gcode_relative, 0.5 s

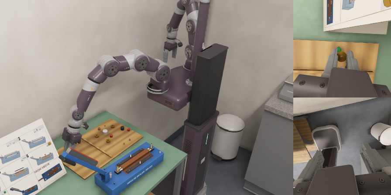R 304 -279 252, 0 0 -100, 0 -100 0, 94. L 214 706 68, 3 32 -95, 99 -12 -1, 22. Base. Camera -810 1410 1127, 52 -68 -51, -77 -63 5

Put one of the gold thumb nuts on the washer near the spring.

T1 G91 G1 X-0.3 Y-0.2 Z0.1
T2 G91 G1 X-109.3 Y-14.8 Z34.1 A-1.8 B-0.5 C-8.8 S18.1
